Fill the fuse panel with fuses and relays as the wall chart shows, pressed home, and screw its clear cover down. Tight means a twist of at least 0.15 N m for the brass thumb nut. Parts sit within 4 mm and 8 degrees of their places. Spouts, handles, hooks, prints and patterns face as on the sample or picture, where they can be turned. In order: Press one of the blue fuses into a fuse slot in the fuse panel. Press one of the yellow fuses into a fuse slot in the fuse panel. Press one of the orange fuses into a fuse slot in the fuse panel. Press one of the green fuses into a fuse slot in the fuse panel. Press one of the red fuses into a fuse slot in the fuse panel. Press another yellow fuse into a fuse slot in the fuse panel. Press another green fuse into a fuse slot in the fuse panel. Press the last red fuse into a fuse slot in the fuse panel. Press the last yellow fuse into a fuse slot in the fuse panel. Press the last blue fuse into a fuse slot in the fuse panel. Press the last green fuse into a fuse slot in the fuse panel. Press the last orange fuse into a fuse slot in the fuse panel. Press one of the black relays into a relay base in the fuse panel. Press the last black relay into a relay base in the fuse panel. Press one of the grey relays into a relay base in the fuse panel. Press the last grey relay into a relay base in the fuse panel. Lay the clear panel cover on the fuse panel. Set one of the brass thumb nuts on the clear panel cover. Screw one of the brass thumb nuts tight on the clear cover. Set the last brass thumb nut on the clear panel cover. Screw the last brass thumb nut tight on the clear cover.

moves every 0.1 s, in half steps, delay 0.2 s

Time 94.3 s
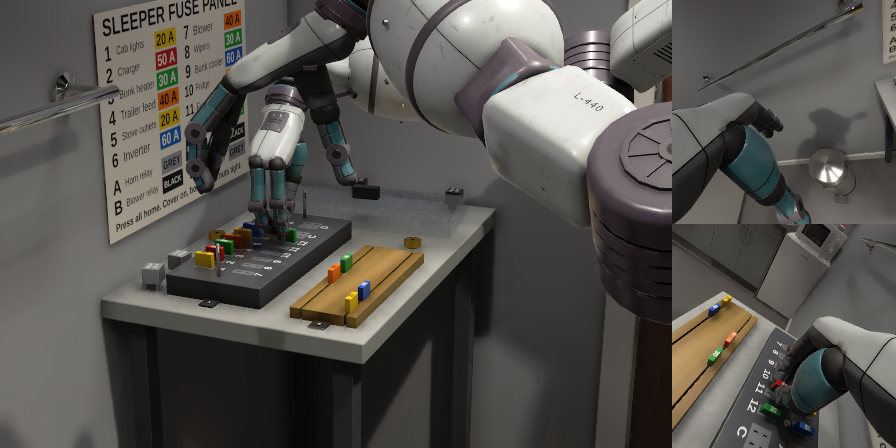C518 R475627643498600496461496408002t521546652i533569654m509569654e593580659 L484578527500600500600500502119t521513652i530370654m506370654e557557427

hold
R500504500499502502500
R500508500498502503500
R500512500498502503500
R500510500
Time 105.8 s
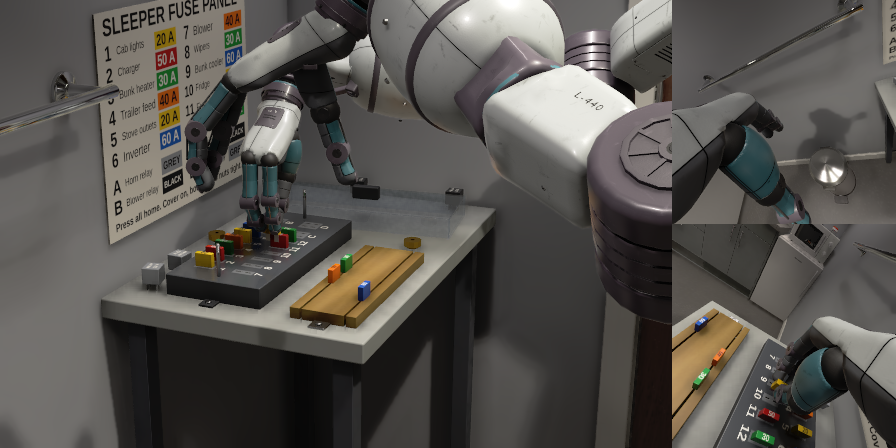C518 R473625636496600494459493409002t522547653i534570654m509569655e593580659 L483578527500600500600500502119t521513652i530370654m506370654e557557427

hold
hold
hold
R500504500502496504500
R500508500503494507500
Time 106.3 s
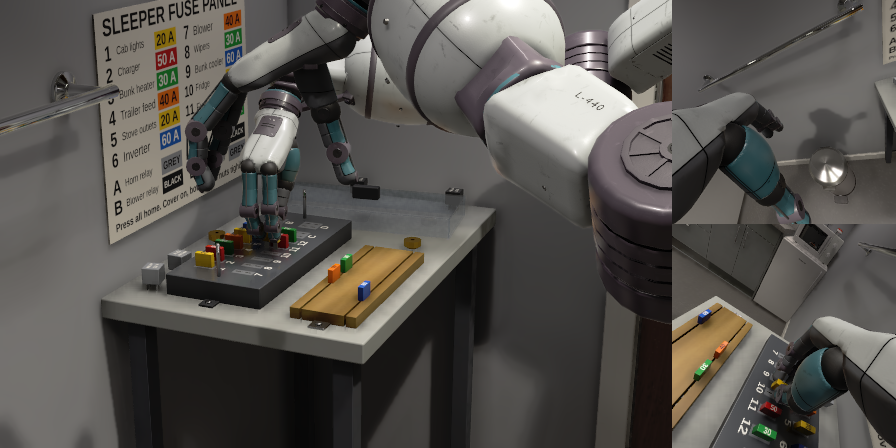C518 R473628637496600494461493408002t522547653i534570654m509569655e592580658 L484578527500600500600500502119t521513652i530370654m506370654e557557427

R502510501502494504500
R500508500
R500512500
R500516500
hold
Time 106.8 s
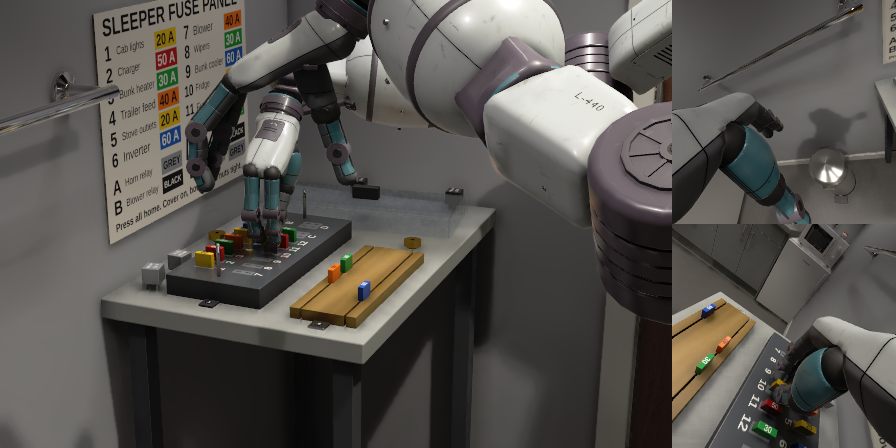C518 R472629637494600495464493407002t522547653i534570654m509569655e592580658 L484578527500600500600500502119t521513652i530370654m506370654e557557427

R500508500
hold
hold
R500510500t503529488i497486495m498484492
R500516500t503530487i497486494m498484491
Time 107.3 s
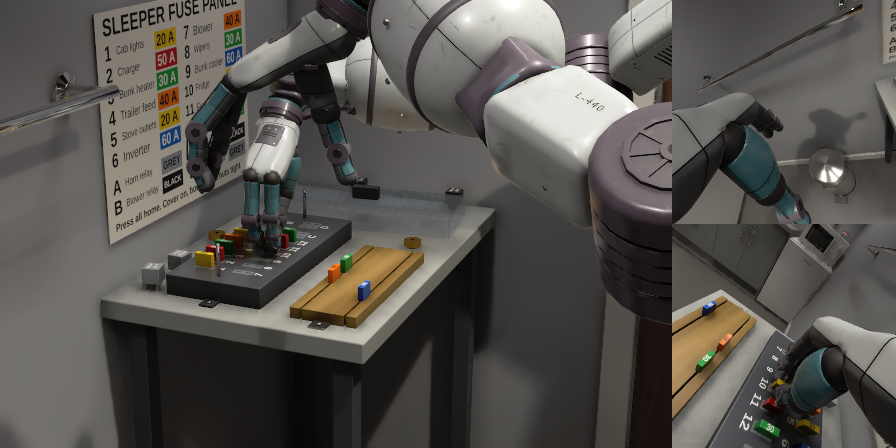C518 R472631637494600495464493407002t522547653i534570654m509569655e592581657 L484578527500600500600500502119t521513652i530370654m506370654e557557427

R500520500i497485494m498483491
R498522499t504530487
R498522499
R500526500
Rt504531487m500484492
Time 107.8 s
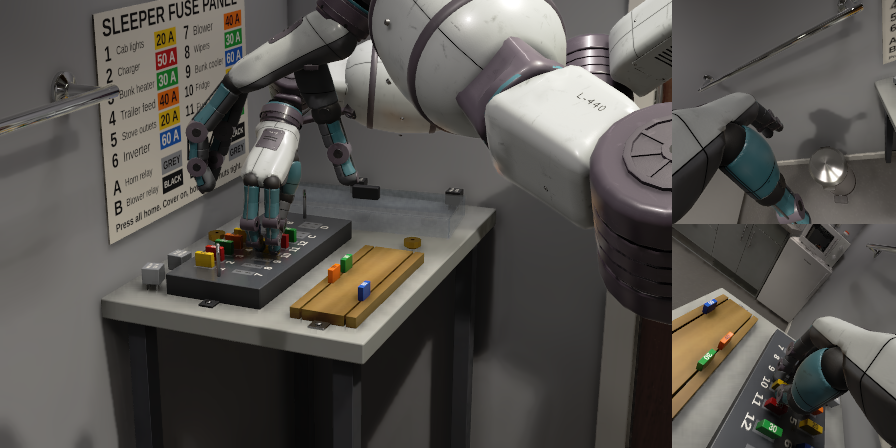C518 R472632637494600495464493407002t521547653i533570654m508569655e592581656 L484578527500600500600500502119t521513652i530370654m506370654e557557427

R499526502
hold
hold
hold
R500514500t504529488i498486495m498485493
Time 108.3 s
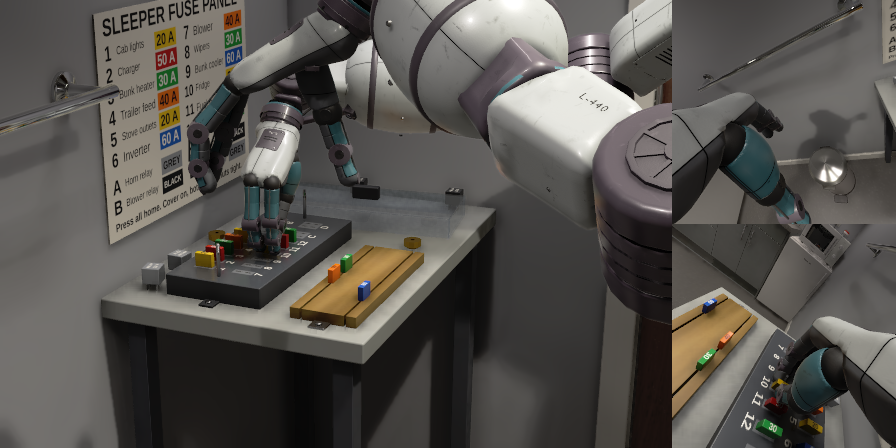C518 R472632637494600495464493407002t521547653i533570654m510569655e592581656 L484578527500600500600500502119t521513652i530370654m506370654e557557427

R500504500t503522492i498490496m498489495
Rt501507498i499496499m499496498
R501504498t500499500i499500500m501500500
R500504500i500501500m501500500
R500504500t500499500m500501500
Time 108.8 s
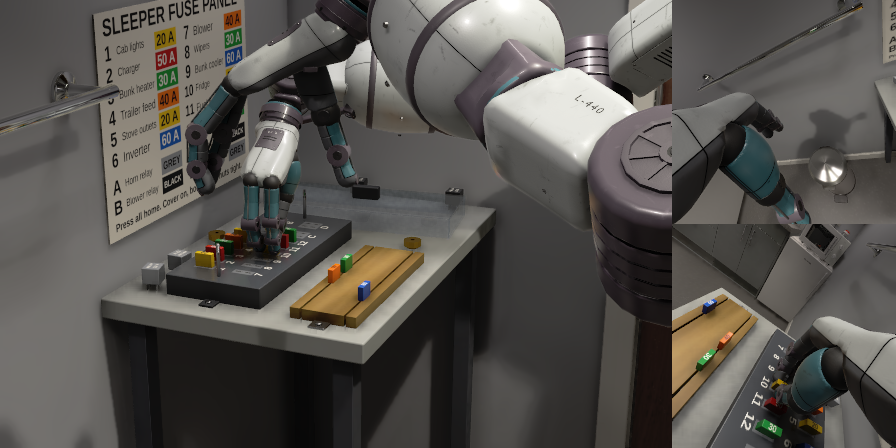C518 R472632637494600495464494407003t521547653i533571655m509570655e592581657 L484578527500600500600500502119t521513652i530370654m506370654e557557427

Ri500501500
Rt500497500i500503500m500503500
Rt500493500i500506500m500507499
Rt500491500i500504500m500506499
Rt500491501i501502500m499503500
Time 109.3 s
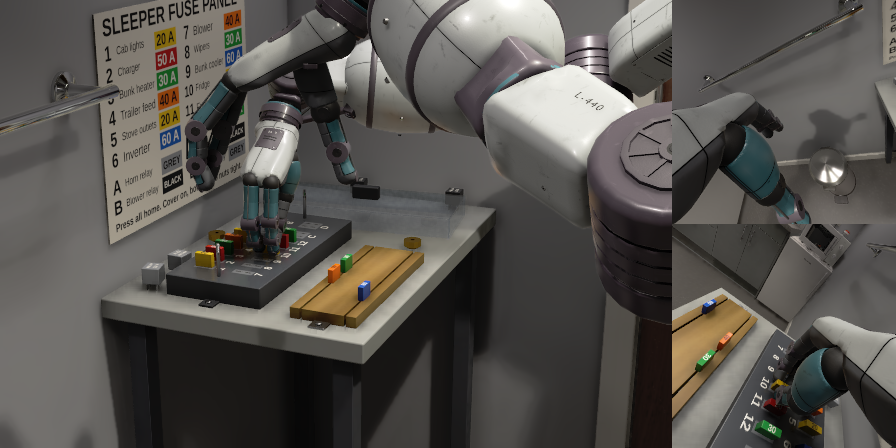C518 R472632636494600495464494407006t521546653i533572655m510572655e592581657 L484577527500600500600500502119t521513652i530370654m506370654e557557427

R502502504t500491501
R503488507t500491501
R502472504500502500500t500489501i500502500m500501500
R499462492500512500500t500488501i500503500m500502499
R499470474500526500500t500490501
